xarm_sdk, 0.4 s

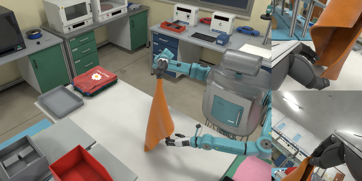R 562 -235 552, 78 37 -50, 45 22 86, 0, tips 16 40 125, 20 54 125, 5 55 126. L 542 -145 138, -27 -84 -47, -95 31 0, 55, tips 15 -12 125, 21 -82 125, 4 -82 125. Base. Camera 1332 373 1204, -56 -57 -60, -70 72 -4
right.set_servo_cartesian([561.9, -235.4, 551.5, 120.2, 0.1, 115.4])
right.set_gripper_position(0)
right.move_thumb(15.9, 39.9, 125.1)
right.move_index(20.2, 54.0, 125.4)
right.move_middle(5.3, 54.5, 126.3)
left.set_servo_cartesian([542.4, -145.4, 138.0, -179.7, -62.1, -108.3])
left.set_gripper_position(491)
left.move_thumb(15.2, -11.6, 124.8)
left.move_index(21.3, -81.7, 125.4)
left.move_middle(4.1, -82.3, 125.1)
base.move(0.0, 0.0, 0.0)

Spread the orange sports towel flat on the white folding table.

right.set_servo_cartesian([561.7, -235.3, 551.9, 120.1, 0.1, 115.4])
right.move_thumb(19.5, 73.3, 107.9)
right.move_index(19.1, 33.3, 115.7)
right.move_middle(5.1, 41.2, 119.1)
left.set_servo_cartesian([539.5, -150.8, 135.2, -179.9, -62.1, -108.2])
left.set_gripper_position(442)
left.move_thumb(15.2, -16.6, 123.9)
left.move_index(21.3, -76.7, 125.4)
left.move_middle(4.1, -77.3, 125.1)
base.move(0.1, 0.2, 0.0)
